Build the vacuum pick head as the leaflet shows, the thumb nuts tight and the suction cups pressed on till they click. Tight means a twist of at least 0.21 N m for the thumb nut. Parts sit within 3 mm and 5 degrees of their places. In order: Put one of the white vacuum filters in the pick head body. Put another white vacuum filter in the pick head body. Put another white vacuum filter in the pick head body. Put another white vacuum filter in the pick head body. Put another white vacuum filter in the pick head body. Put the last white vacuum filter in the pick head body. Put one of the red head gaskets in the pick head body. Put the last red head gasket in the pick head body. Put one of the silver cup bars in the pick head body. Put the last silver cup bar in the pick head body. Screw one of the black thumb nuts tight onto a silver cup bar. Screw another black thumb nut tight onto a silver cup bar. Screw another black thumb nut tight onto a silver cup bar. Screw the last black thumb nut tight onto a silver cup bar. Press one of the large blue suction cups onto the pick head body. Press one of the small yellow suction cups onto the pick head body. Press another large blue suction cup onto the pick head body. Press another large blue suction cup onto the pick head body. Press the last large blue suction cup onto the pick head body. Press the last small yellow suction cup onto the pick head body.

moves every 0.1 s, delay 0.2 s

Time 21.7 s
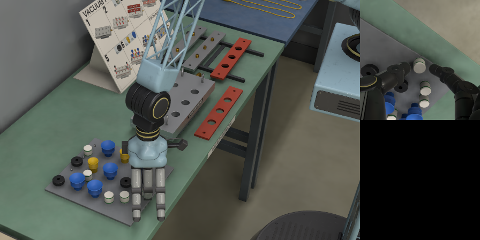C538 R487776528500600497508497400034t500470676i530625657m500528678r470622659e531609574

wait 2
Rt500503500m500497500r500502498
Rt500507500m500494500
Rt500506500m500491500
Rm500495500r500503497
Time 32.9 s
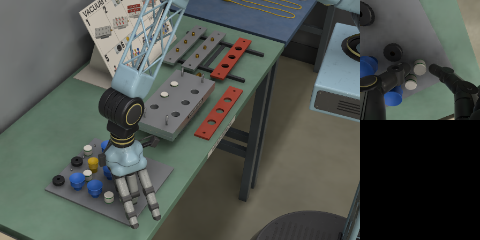C538 R473777523501600498549497413031t500472676i530625657m500526678r470622659e524620580

Rt500504500m500495500
Rt500502500m500497499
Rt500506498i500495504m500491496r500500499
Rt500510496i500493506m500484493r500496503
Rt500511496i500492506m500483494r500493506
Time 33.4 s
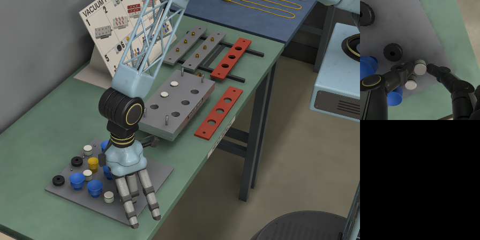C538 R473777523501600498549497413022t500477676i530625657m500522679r470622660e524620580

Rt500511496i500492506m500483494r500494505
Ri500492506r500495503
Ri500492505r500496503
Ri500492505r500498501
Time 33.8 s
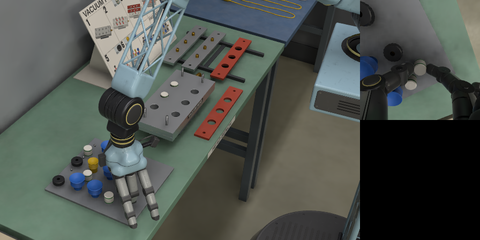C538 R473777523501600498549497413019t500478675i530615665m500520677r470613667e524620580

Ri500492505r500501499
R500498500i500492505
R500492500i500492505r500496502
R501484500i500492504r500495503
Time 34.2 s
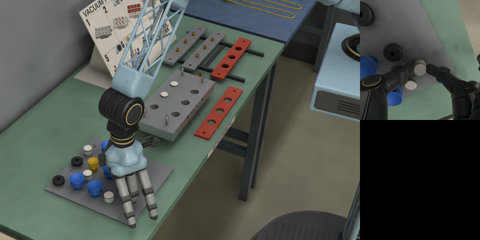C538 R473777523501600498549497413019t500478675i530605671m500520677r470608670e524620580

R501472500t500511496r500494503
R501462503i500496502r500495503
R502456514
R504456527499501499500r500496502
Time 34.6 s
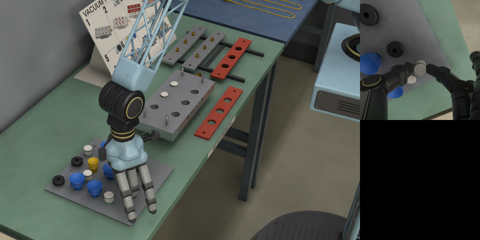C538 R473770523501600498549497413019t500478675i530597675m500520677r470603673e527615582

R508467542499502499500i500499500r500498501
R510481552500502499500
R510493557500502499500r500499500
R511498559500502499500
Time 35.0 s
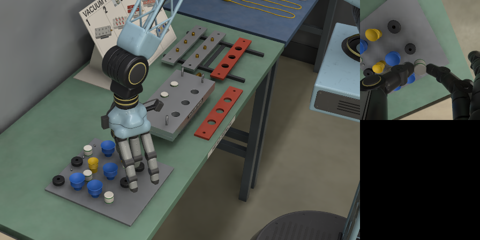C538 R475752534501600497548497412019t500478675i530595676m500520677r470599675e535602592

R511500559500503500500
R511500558501503500500r500497501
R511500558501502499500
R511500558500502499500
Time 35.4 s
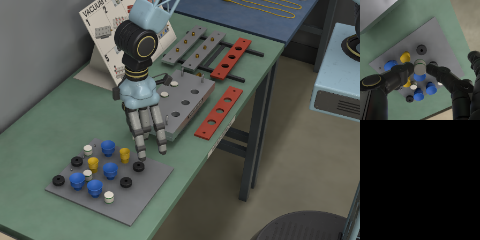C538 R480750559501600497545496411019t500478675i530594676m500520677r470598675e541595608

R511500558500502500500
R511500558500502500500
R511500557501502499500
R510503555501502499500
